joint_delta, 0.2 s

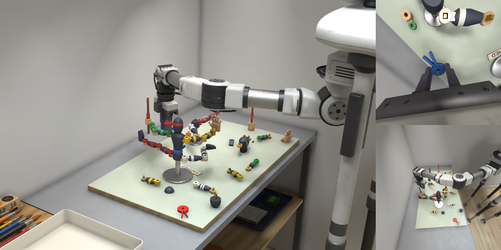R joints -35 92 96 63 86 85 82, 890 43 103, 0 0 -100, -95 33 0, 33. Torso joints 669. Base. Camera -317 1373 866, 59 -71 -38, -77 -64 1

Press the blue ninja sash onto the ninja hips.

R509519483534486525655468 B500500500
